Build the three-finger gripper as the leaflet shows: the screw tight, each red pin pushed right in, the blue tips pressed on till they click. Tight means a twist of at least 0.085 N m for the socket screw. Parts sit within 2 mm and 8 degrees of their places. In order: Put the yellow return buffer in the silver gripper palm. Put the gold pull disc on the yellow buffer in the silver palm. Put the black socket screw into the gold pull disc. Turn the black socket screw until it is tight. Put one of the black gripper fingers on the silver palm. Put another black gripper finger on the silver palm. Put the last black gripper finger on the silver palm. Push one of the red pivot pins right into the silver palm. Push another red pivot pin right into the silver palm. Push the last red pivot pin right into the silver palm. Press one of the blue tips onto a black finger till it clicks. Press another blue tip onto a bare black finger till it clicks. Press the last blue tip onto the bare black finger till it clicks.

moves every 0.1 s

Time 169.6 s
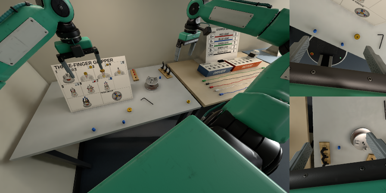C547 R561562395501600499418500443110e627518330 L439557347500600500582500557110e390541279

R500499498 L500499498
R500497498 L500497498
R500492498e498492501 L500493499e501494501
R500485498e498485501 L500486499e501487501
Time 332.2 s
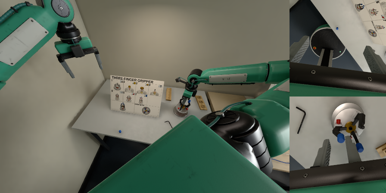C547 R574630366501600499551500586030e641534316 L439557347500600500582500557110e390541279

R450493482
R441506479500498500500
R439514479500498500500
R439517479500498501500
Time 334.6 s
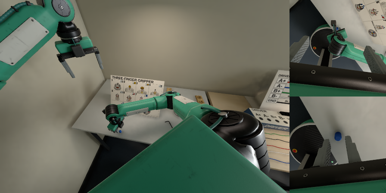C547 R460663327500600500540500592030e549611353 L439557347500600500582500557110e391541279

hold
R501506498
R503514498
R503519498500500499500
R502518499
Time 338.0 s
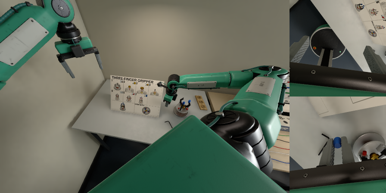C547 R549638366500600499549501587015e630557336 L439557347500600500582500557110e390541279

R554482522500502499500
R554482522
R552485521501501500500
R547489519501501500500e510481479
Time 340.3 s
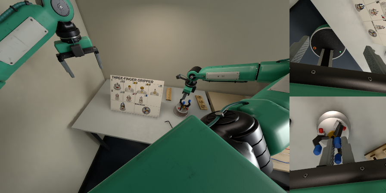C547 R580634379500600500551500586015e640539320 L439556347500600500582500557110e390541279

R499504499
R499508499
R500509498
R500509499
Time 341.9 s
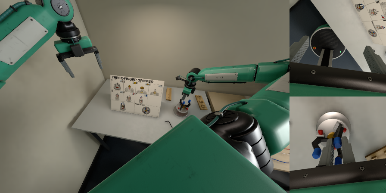C547 R580637379500600500551500586027e640539321 L439556347500600500582500557110e390540279

hold
hold
R500497499
R500489499
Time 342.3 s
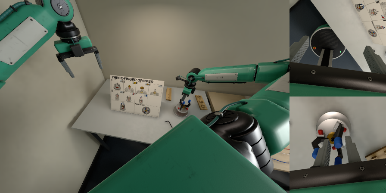C547 R580637379500600500551500586030e639539321 L439556347500600500582500557110e390540279

R501478499
R504466500
R509459500
R513454501
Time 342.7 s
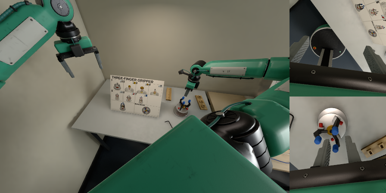C547 R583623379500600500551500586030e641535316 L439556347500600500582500557110e390541279

R514455502e506491484
R510465502e503498492
R504477500
R502489499
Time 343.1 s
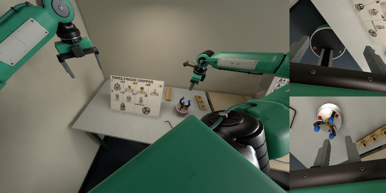C547 R586611381500600500551500586030e643532311 L439557347500600500582500557110e390541279

hold
hold
hold
hold
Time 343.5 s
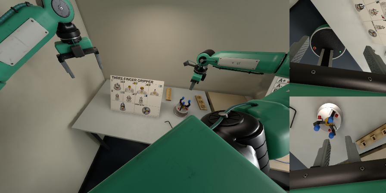C547 R586610380500600500551500586030e643532310 L439557347500600500582500557110e390541279

hold
hold
hold
hold
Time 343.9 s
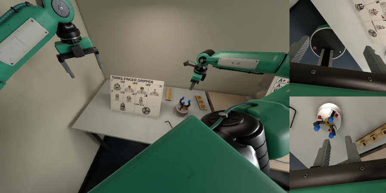C547 R586610380500600500551500586030e643532310 L439557347500600500582500557110e390541279

done
